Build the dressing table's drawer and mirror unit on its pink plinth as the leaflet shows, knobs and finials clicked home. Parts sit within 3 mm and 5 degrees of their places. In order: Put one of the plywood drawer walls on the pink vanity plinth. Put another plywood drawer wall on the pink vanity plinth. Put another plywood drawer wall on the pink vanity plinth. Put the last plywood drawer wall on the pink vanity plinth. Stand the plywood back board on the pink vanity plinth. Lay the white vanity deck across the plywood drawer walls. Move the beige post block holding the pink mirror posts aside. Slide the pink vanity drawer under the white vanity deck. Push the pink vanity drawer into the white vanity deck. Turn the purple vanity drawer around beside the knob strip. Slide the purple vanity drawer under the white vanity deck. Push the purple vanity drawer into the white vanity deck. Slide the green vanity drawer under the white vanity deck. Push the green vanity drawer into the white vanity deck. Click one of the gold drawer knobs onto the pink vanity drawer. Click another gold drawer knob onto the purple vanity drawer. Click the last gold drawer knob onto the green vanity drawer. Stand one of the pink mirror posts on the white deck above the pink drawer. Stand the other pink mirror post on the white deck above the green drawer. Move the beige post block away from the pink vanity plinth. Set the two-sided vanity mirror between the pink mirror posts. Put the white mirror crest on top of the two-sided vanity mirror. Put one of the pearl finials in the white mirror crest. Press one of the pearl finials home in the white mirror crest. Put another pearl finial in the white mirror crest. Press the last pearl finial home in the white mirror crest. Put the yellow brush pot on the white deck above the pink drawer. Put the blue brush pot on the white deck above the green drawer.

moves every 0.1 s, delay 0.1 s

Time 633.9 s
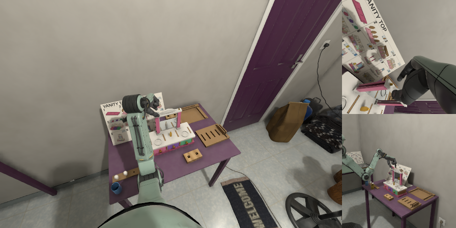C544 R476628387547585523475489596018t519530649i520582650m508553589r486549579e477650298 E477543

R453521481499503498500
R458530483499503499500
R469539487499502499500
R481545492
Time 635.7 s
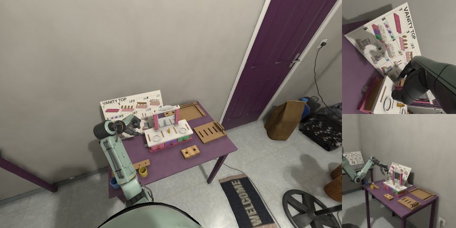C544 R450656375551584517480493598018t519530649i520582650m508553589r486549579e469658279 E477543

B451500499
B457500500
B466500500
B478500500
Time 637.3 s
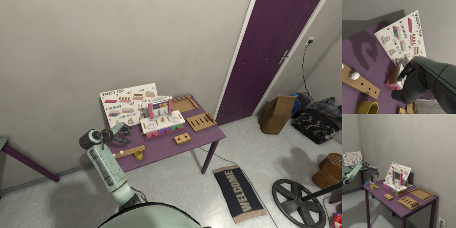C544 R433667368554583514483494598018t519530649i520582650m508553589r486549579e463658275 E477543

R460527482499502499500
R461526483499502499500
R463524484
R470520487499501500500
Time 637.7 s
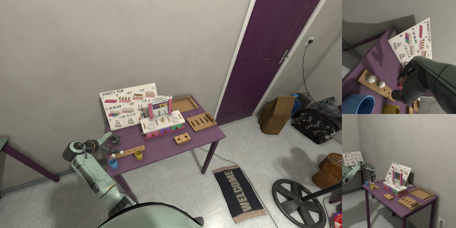C544 R415679360556582511487496599018t519530649i520582650m508553589r486549579e455656273 E477543

R479514490499501500500
R490507495
hold
R500499500
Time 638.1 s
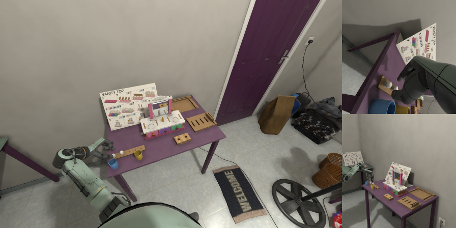C544 R406686355557581509488497599018t519530649i520582650m508553589r486549579e450653272 E477543

hold
hold
hold
R500504502
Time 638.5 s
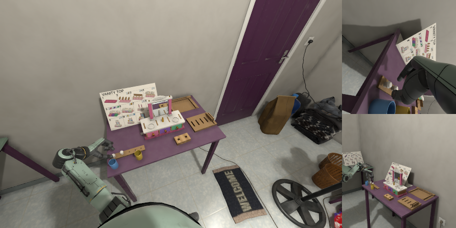C544 R406685355557582509488497599018t519530649i520582650m508553589r486549579e449654272 E477543

R500509502
R500513502
R500516501499500500500
R500515500
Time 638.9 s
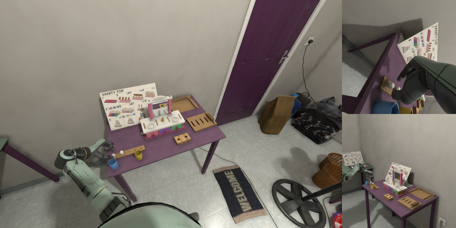C544 R406689356557582509488497599018t519530649i520582650m508553589r486549579e450654272 E477543

R500512500t500503500i500497500
R500507500t500506500i501494500
R500503500t500506500i501494500
Rt500505500i501494500
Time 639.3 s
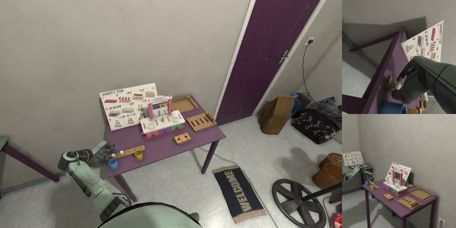C544 R406694356557582509488498599014t519533649i520579650m508553589r486549579e450654272 E477543

Rt500504500i500494500
Rt500504500i500494500
Rt500503499i500496499
Rt501507497i501493497m500500497r500500497
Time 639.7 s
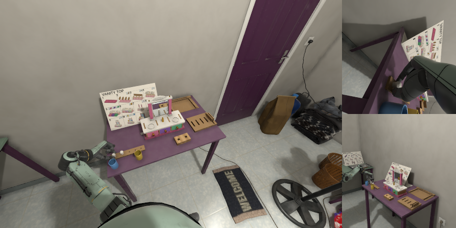C544 R405694356557582509488498599007t519537649i521574651m508553589r486549579e450654272 E477543

Rt501509497i501492497m500500496
R500499500t501509497r500500496
R502492502t501510498i502491498m500500496r500500497
R505483506m500500496r500500497
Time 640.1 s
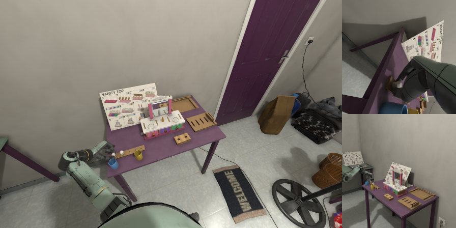C544 R406694356557582509488498599006t520538648i521573650m508553586r486549576e450654272 E477543

R513476515i502490497m500500496r500500497
R520471524m500500496r500501497
R525467529m500500496r500501497
R527465531i501490497m500500497r500501497
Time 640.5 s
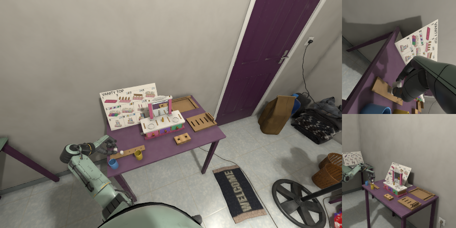C544 R411684363557582509488498599006t520538648i522573650m508553580r486549572e451653275 E477543

R528465532m500501497r500501497
R528465532
R528464533t501510497r500501498
R528464533
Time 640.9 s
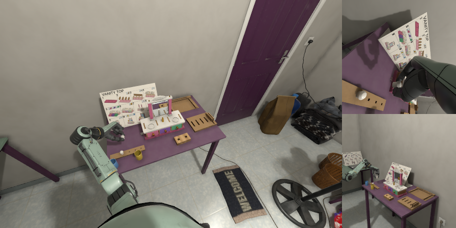C544 R423669377556582508488498599006t520538648i522573650m509554576r486551568e453650284 E477543

R527464532
R527464532
R528464532
R528465532
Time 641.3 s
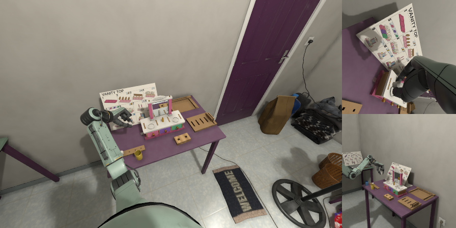C544 R435653391557582508488498599006t520538648i522573650m509554576r486551567e455644295 E477543

R528465532
R528464532
R528464532
R527465532
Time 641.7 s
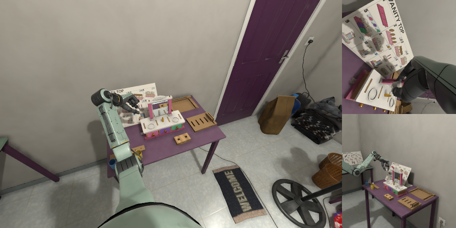C544 R448637406557582508488498599006t520538648i522573650m509554576r486551567e458634308 E477543

R527466532
R526472530501500500500
R519492520
R509511510
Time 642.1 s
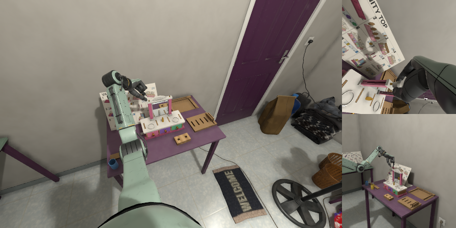C544 R460623420557582508489498599006t520538648i522573650m509554576r486551567e462622320 E477543

R503512504
hold
hold
hold
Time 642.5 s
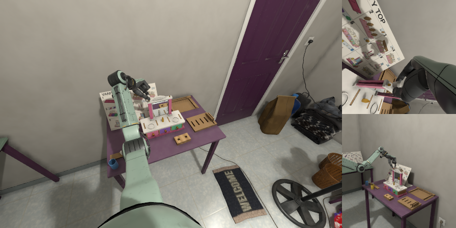C544 R463626423557582508489498599006t520539648i522573650m509554576r486551567e464622320 E477543

R500503499502500500500
R500506499503500500500
R500507499
R500505500
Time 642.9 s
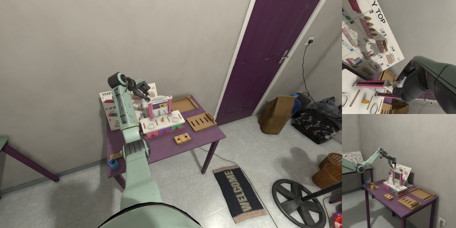C544 R462627422557582510489495599006t520538648i522573650m509554576r486551567e464624319 E477543

R500505500
R500506500
R500506500
R500505500
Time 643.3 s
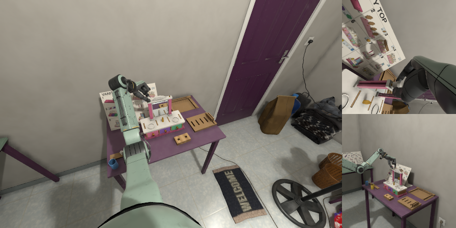C544 R462629423557582511489495599006t520539648i522573650m509554576r486551567e464626318 E477543

R500503500
hold
hold
Rt501505499i500495499
Rt501500500i500499500
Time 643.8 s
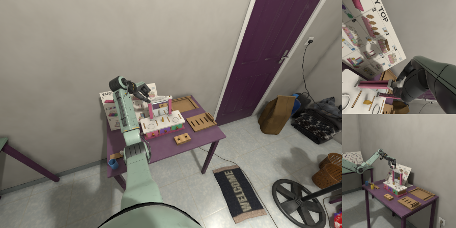C544 R462631423557582511489495599006t519539648i522573650m509554576r486551567e464626318 E477543

Rt500499500i500501500
Rt500499500
Rt500499500i500501500
Rt500499500i500501500
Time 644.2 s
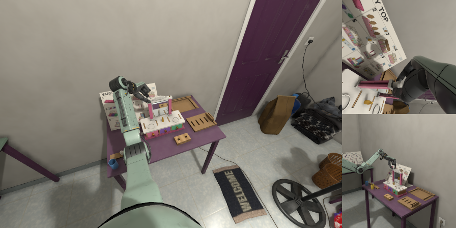C544 R462631423557582511489495599008t520537648i521574650m509554576r486551567e465627318 E477543

Rt500495500i500505500m500500501r500500501
Ri499505500m500501504r500498506
Rt500497500m500498508r500499506
Rm499500506r500499507
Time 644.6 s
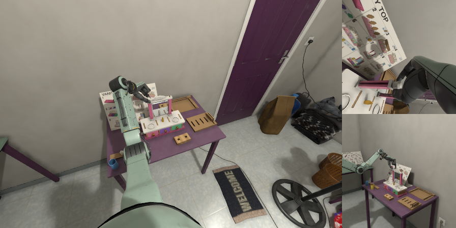C544 R462631423557582511489495599014t519533648i521579650m509554578r486550569e465626318 E477543

R500496500m499499507r500499506
R500488500m500499506r500499505
R499483500t500504500i500495499m500499505r500499504
R499484500i500494500
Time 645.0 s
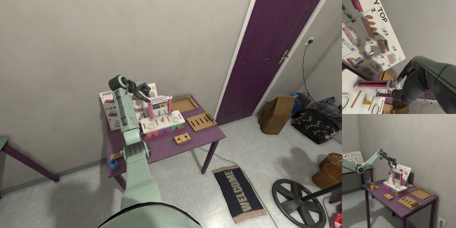C544 R462628423557582511489495599015t519532648i520580650m508552587r487549578e464625318 E477543

R499488500t500504500r500500501
R499494500t500503500i501495500
Rt500503500i501494500
Rt500503500i501494500
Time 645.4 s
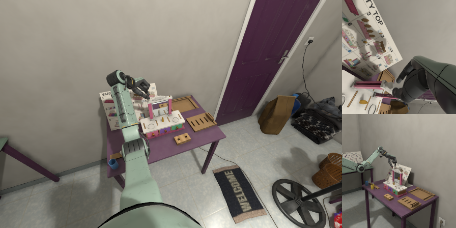C544 R462623423557582511489495599007t520537648i521574650m508552589r487548580e463623320 E477543

Rt500504500i501494500
Rt500504500i501494500
Rt500504500i501494500
Rt500504500
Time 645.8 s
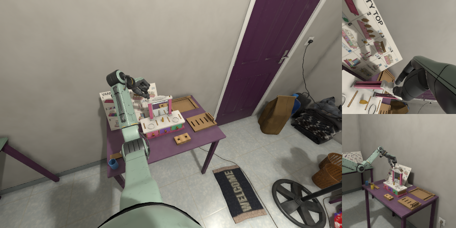C544 R462623423557582511489495599000t520541648i522566651m508552589r487548580e463623320 E477543

R500502500t500504500
R500506500t500504500i500499500
R500508500t500504500
R500509500t500505500
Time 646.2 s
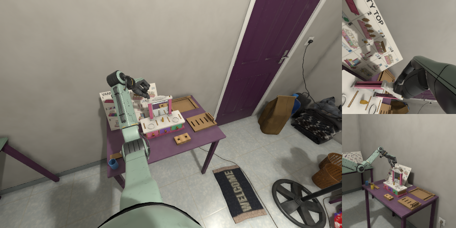C544 R462625423557582511489495599000t520546649i523563651m508552589r487548580e463623320 E477543

R500513500t501507498i501493498r500500499
R500516500t502515494i503484494m500500497r500500497
R501518501t502518493i503481493m500500496r500500496
R501518501t504531486i506468484m500500496r500500496
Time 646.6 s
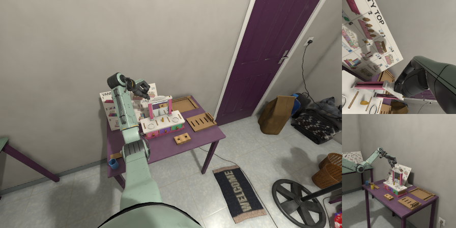C544 R462626424557581512489493599000t519548649i523562650m508552589r487549579e463624320 E477543

Rm500500496r500500497
Rt505526489i506473487m500500496r500500497
Rt506529487i506470485m500500496r500500497
Rm500500496r500501497
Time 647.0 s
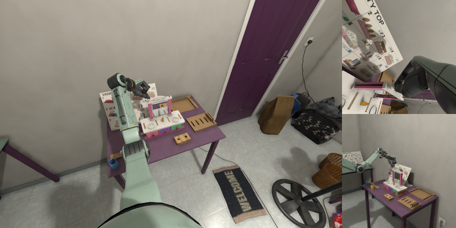C544 R461626424557581513489492599000t517549648i523561650m508552583r487549574e463625320 E477543

Rm500500496r500501497
R501514500m500500497r500501497
R501508500m500501497r500501497
R501501501r500501498
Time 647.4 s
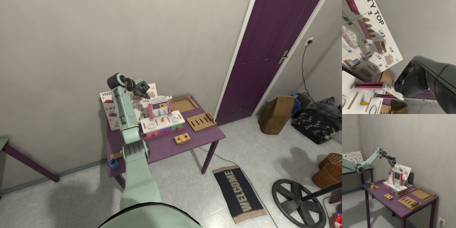C544 R461626424557581513489493599000t517550648i523561650m508552578r486550570e463625320 E477543

R501495501m500501499r500502498
R501493500
hold
hold
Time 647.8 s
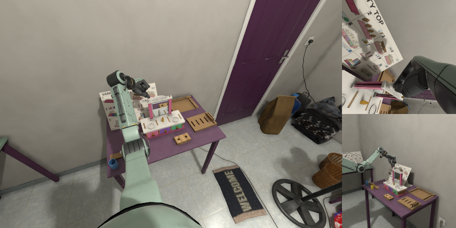C544 R462624423557582511489495599000t517550648i523561650m508554576r486552567e463623320 E477543

hold
hold
R489508495t505525489i505474488m500500501r500499501
R478517489t503508496i501492496m500499506r500498505
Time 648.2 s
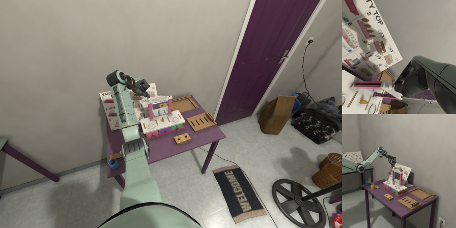C544 R462624423557582511489495599000t517550648i523561650m508554576r486552567e463623320 E477543

R469525483t502487500i498514500m500500507r500499506
R465531478t502480501i498522501m500498510r500497509
R465535474499500499500i498519501m500500508r500498508
R468535471i499511500m500499504
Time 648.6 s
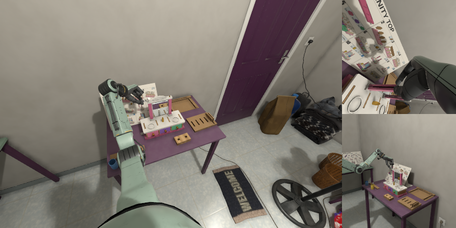C544 R450634416557582511489495599004t519539648i521572650m508553584r487549574e458629313 E477543

R472534468m500501502
R475535465m500500501
R478535463499500501500
R480535462
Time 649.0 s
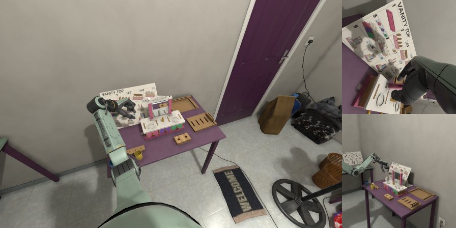C544 R437650401557581511488495599019t520529649i520583650m508553589r487548579e454639301 E477543

R481535461
R482535460t500501500
R482535461
R482535461
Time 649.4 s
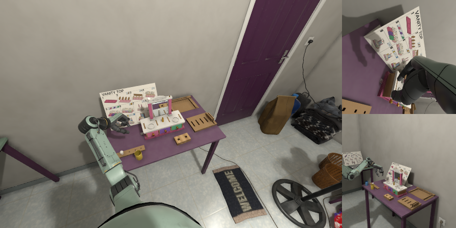C544 R428665384557582510488496599019t520529649i520583650m508552589r487548579e455649288 E477543

R482534462
R483532464499500500500
R487526470
R490519478
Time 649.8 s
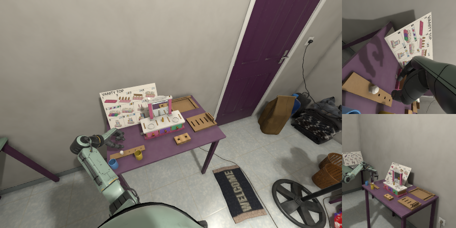C544 R420680367557582510488496599019t520530649i520583650m508552589r487548579e456655276 E477543

R495510489
hold
hold
R500500500
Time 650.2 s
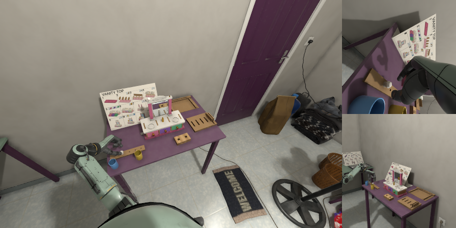C544 R418685361557582510488496599019t520530649i520583650m508552589r487548579e457657272 E477543

R499501500
R499504501499500500500
R499508502
R499513502
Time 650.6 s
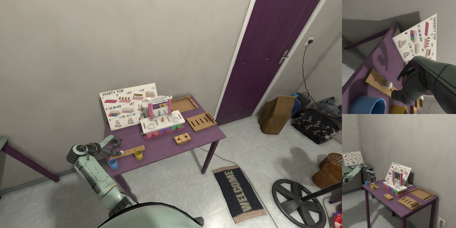C544 R417686361557582509488497599019t520530649i520583650m508552589r487548579e456657273 E477543

R499515501
R500514500
R500512499t500502500i500499500
R500508500t500505500i500496500
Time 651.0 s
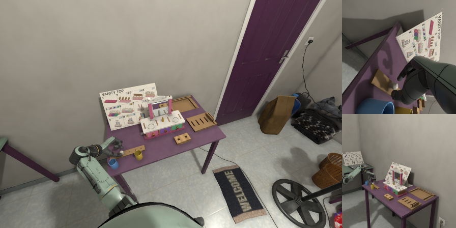C544 R417692362557582509488498599019t520530649i520583650m508552589r487548579e457657272 E477543

hold
Rt500504500i500496500
R500500500t500504500i500496500
Rt499504500i500496500
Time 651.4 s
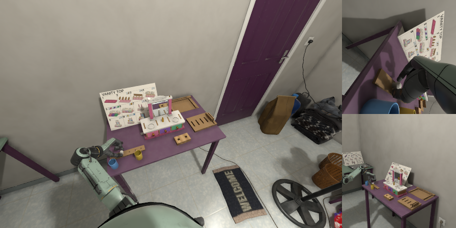C544 R417694362557582509488497599012t520535649i521579650m508552589r487548579e457657272 E477543

Rt499504500i500496500
Rt500504500i501495500
Rt501502499i501497499
Rt501506498i501494498m500500497r500500498
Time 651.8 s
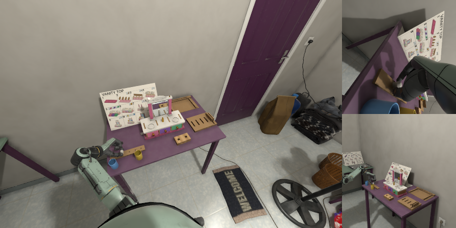C544 R417694362557582509488497599007t519538649i521576651m508552589r487548579e457657272 E477543

Rt501508497i501492497m500500496r500500496
R501499500t501508498
R503492501t501508498i501492498m500500496r500500496
R506485504m500500496r500500497
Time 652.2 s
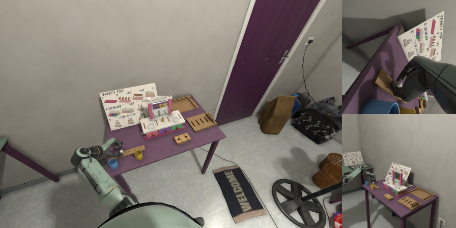C544 R417694362557582509488497599005t520539648i521574650m508552586r487548576e457657272 E477543

R516479512t501509498i501492498m500500496r500500497
R526476519m500500496r500501497
R533473523i501491498m500500496r500501497
R536471524m500500496r500501497
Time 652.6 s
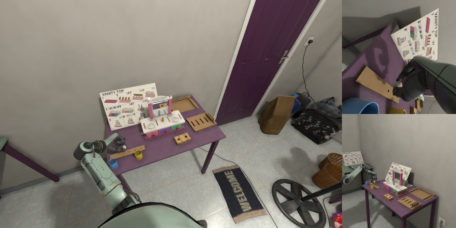C544 R424686367557582509488497599005t520540648i521574650m508553581r487549572e459657274 E477543

R537470525
R537470525i501491497m500501498r500501498
R536470526
R536471526
